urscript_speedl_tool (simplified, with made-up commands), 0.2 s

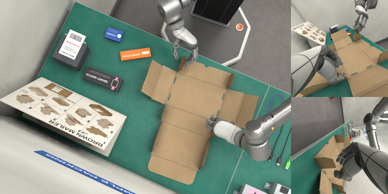R 149 1317 343, -20 73 -66, 94 -4 -33, 28, tips 15 27 134, 25 72 135, 6 72 135, -11 73 132. L 297 1318 80, 4 97 24, 94 4 -33, 27, tips 15 -29 134, 25 -72 135, 6 -73 135, -11 -73 131. Base. Camera 1414, 0 99 14, 100 0 0

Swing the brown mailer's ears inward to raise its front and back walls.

right: speedl(in_tool([0.007, -0.008, 0.006, 0.12, -0.09, -0.05]), a=5)
right: rq_move(206)
right: set_thumb([0.000, -0.013, 0.001])
right: set_index([0.000, 0.020, 0.001])
right: set_middle([0.000, 0.011, 0.000])
right: set_ring([0.000, 0.000, 0.000])
left: speedl(in_tool([-0.059, 0.007, -0.007, -0.11, 0.09, 0.01]), a=5)
left: rq_move(187)
left: set_thumb([0.000, 0.000, 0.000])
left: set_index([0.000, 0.000, 0.000])
left: set_middle([0.000, 0.000, 0.000])
left: set_ring([0.000, 0.000, 0.000])
set_base([0.000, 0.000, 0.00])
